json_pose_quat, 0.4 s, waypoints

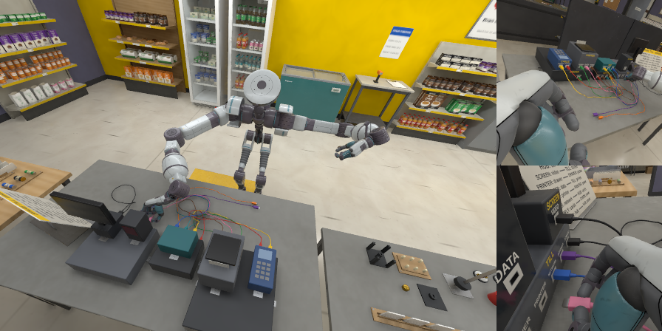R 963 -444 29, 58 -9 -81, -12 -99 2, 3, tips 24 41 133, 27 72 136, 9 56 78. L 443 520 346, -21 -74 -65, -97 26 1, 10, tips 24 -37 133, 26 -80 135, 9 -54 93. Base. Camera 1440 126 1013, -74 -9 -67, -20 98 9
{"right": {"position": [0.963, -0.444, 0.029], "rotation": [0.030, 0.950, -0.053, 0.306], "gripper": 0.003, "thumb": [0.024, 0.041, 0.133], "index": [0.027, 0.072, 0.136], "middle": [0.009, 0.056, 0.078]}, "left": {"position": [0.443, 0.520, 0.346], "rotation": [0.338, 0.554, -0.718, 0.251], "gripper": 0.010, "thumb": [0.024, -0.037, 0.133], "index": [0.026, -0.080, 0.135], "middle": [0.009, -0.054, 0.093]}, "base": [0.000, 0.000, 0.000]}

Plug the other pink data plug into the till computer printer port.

{"right": {"position": [0.978, -0.448, 0.023], "rotation": [0.032, 0.949, -0.057, 0.307], "gripper": 0.000, "thumb": [0.027, 0.063, 0.121], "index": [0.032, 0.050, 0.122]}, "left": {"rotation": [0.339, 0.553, -0.718, 0.251], "thumb": [0.024, -0.036, 0.133], "index": [0.026, -0.080, 0.136]}}
